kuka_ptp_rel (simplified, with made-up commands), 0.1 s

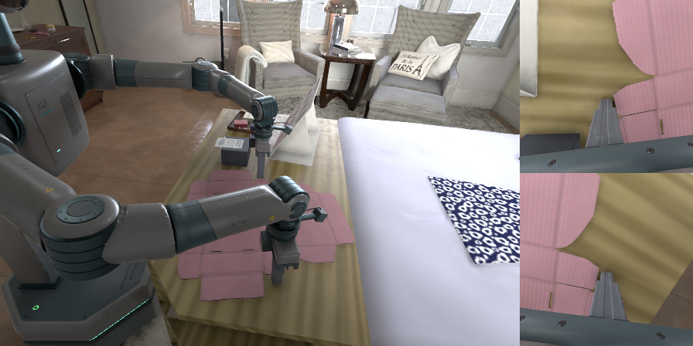R joints 88 38 -95 67 91 -84 21, 733 -337 12, 0 0 -100, 14 -99 0, 0. L joints 85 18 -89 73 86 -89 55, 702 96 12, 0 0 -100, 0 -100 0, 0. Torso joints 447. Base. Camera 657 -763 641, 4 81 -59, 100 -2 4

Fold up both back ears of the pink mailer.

R: PTP_REL {A1 0.01, A2 1.35, A3 0.13, A4 3.13, A5 -1.31, A6 1.75, A7 1.92}
R: GRIP(0.4)
L: PTP_REL {A1 0.09, A2 0.70, A3 -0.24, A4 2.65, A5 -1.75, A6 1.08, A7 2.07}
